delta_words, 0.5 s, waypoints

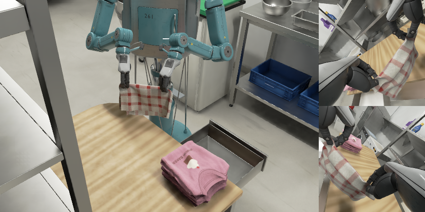R -150 856 1237, -2 99 -11, 0 -11 -99, 2, tips 15 41 123, 23 57 125, 5 59 125. L 30 856 1205, -2 99 -10, 39 10 92, 0, tips 18 -41 123, 24 -56 125, 5 -56 125. Base. Camera 1848, 0 62 78, 100 0 0

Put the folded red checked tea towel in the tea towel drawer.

R near 1 tipaway 0 close 2t504522490i498485493m500491496 L right 1 tipaway 0t500477490i496517493m500507496 B515660409
